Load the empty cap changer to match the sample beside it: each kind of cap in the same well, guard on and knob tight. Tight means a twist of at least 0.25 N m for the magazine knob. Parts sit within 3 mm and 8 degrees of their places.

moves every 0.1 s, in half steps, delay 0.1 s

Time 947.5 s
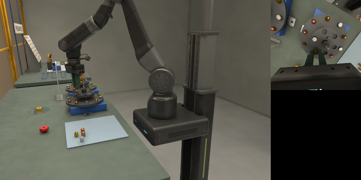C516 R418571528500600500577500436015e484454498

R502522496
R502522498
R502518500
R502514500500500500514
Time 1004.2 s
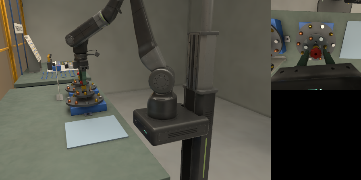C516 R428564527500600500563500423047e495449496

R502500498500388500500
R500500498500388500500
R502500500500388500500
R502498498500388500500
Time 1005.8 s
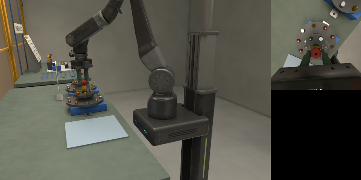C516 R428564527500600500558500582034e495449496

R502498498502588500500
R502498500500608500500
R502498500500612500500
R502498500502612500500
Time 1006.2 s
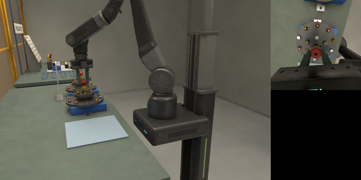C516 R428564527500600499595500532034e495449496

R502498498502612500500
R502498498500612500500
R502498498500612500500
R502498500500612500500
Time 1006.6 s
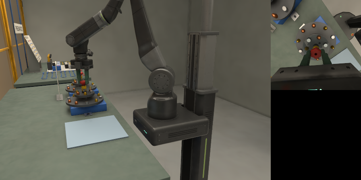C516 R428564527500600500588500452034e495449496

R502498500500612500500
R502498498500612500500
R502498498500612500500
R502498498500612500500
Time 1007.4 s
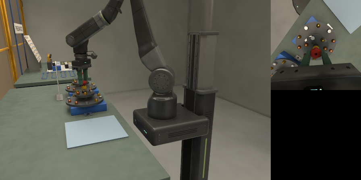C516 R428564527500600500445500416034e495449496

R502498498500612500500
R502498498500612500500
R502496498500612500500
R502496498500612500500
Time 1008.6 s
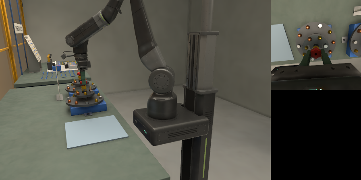C516 R428565527500600500477500597034e495449496

R500496498500508500500
hold
hold
hold
hold
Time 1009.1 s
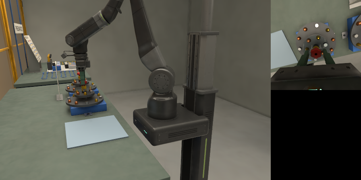C516 R428564527500600500483500599047e495449496

R502500500500484500500
R502502500500464500500
R502500498500432500500
R502500498500404500500
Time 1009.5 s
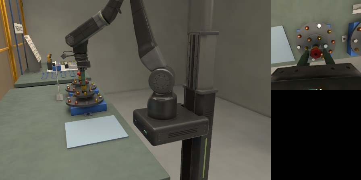C516 R428565527500600500457500590047e495449496

R502498498500392500500
R502498498500390500500
R502498498500388500500
R502500500500388500500
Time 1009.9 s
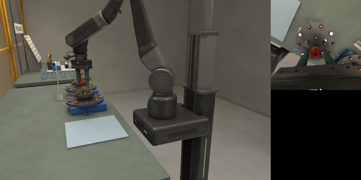C516 R428564527500600500405500532047e495449496

R502500500500388500500
R502498500500388500500
R502498498500388500500
R502498498500388500500
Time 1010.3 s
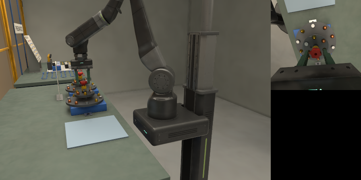C516 R428565527500600500412500452047e495449496

R502500498500388500500
R502500500500388500500
R502498500500388500500
R502498498500390500500
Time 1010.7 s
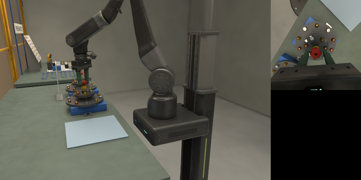C516 R428565527500600500476500403047e495449496

R502498498500390500500
R502500498500388500500
R502500500500388500500
R502498498500388500500
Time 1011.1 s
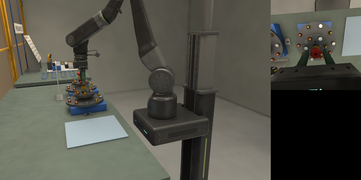C516 R428565527500600500555500416047e495449496

R500498498500388500500
R500498498500388500500
R502500500500388500500
R502498500500388502500
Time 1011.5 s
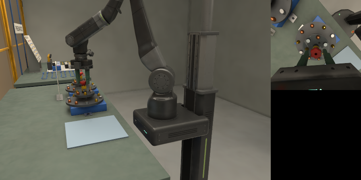C516 R428565527501600500599499484047e495450496

R502498498500388502500
R502498498500388502500
R502500498502388500500
R502500500502396500500
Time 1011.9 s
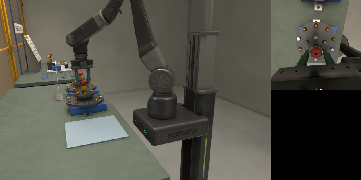C516 R428565527500600500579500562047e495449496

R502498498500434500500
hold
hold
R500500500500500500476
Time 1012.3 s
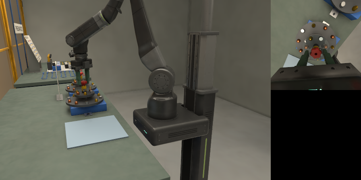C516 R428564527500600500558500582047e495449496

hold
hold
R502498498
R502498498500508500500
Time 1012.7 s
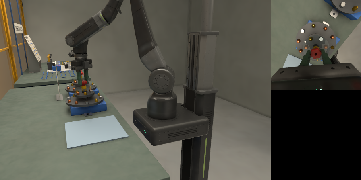C516 R428565527500600500557500582034e495449496

R502498498500546500500
R502498498500588500500
R502498498500608500500
R502498498500612500500
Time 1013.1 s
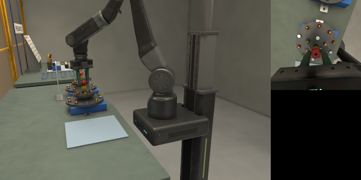C516 R428565527500600500591500541034e495449496

R502498498500612500500
R502498498500612500500
R502498498500612500500
R502498498500612500500
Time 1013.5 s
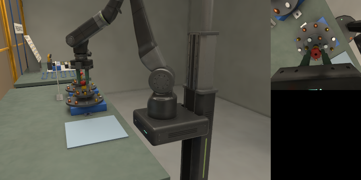C516 R428565527500600500592500461034e495449496

R500498498500612500500
R500498498500612500500
R500498498500612500500
R500498498500612500500
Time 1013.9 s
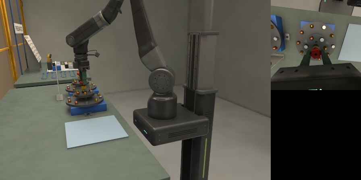C516 R428565527500600500534500406034e495449496

R500498498500612500500
R500496498500612500500
R500496498500612500500
R500496498500612500500
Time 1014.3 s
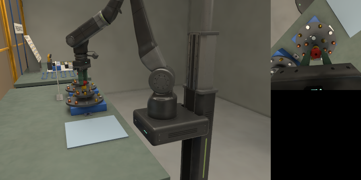C516 R428565527500600500454500411034e495449496

R500496500500610500500
R500496500500612500500
R500496500500612500500
R502496500500612500500
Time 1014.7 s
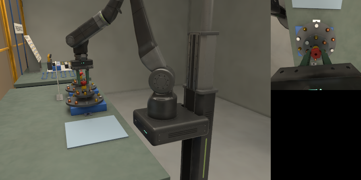C516 R428565527500600500404500473034e495449496

R502496500500612500500
R502496500500612500500
R502496500500612500500
R502496500500612500500
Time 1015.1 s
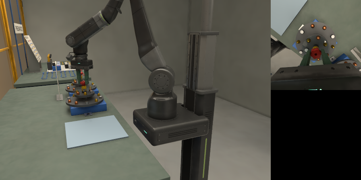C516 R428565527500600500415500553034e495449496

R502496500500612500500
R502496498500606500514
R502496498500582500513
R502496498500552500500
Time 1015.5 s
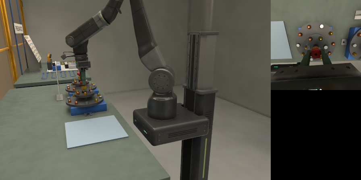C516 R428565527500600500472500596043e495449496

R502496498500524500500
R502498500500508500500
R502500500
hold
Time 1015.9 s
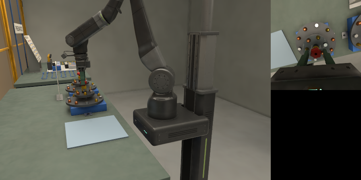C516 R428564527500600500483500599047e495449496

hold
hold
R502500498500484500500
R502500498500464500500
R502500498500432500500
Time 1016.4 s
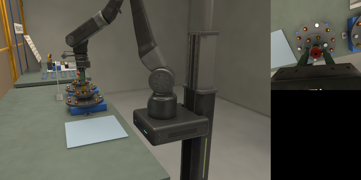C516 R428565527500600500475500597047e495449496

R502500498500404500500
R502498498500392500500
R502498500500390500500
R502498500500388500500
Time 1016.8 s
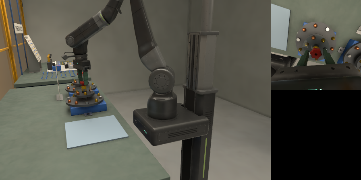C516 R428565527500600500419500559047e495449496

R502500500498388500500
R502500498498388500500
R502498498500388500500
R502498498500388500500
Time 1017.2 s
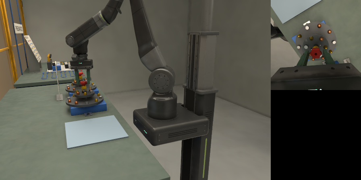C516 R428565527500600500402500481047e495449496

R502498498500388500500
R500500500500388500500
R500498500500388500500
R502498498500390500500
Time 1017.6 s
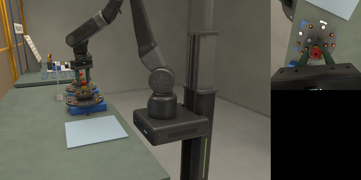C516 R428565527500600500448500415047e494450496

R502498498500390502500
R502500498500388502500
R502500500500388500500
R502498500500388500500
